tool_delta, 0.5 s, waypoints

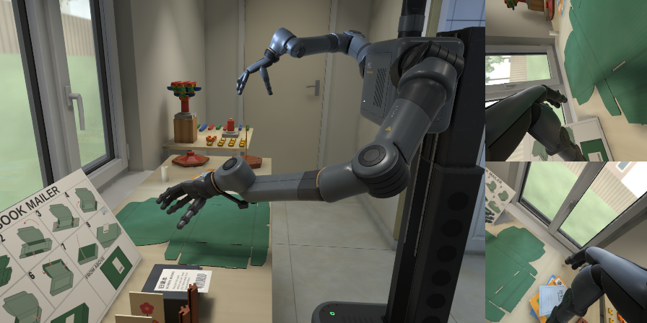R 50 112 1320, 0 100 0, -100 0 5, 96, tips 17 -13 122, 29 106 123, 6 107 125, -18 107 121. L -183 410 828, -68 62 -38, 48 -1 -88, 96, tips 17 13 122, 29 -106 123, 6 -107 125, -18 -107 121. Base. Camera 1242, 0 29 96, 100 -1 0

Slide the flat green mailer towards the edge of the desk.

R501500500 L564496507472563431500t500500500r500500500 B500500500
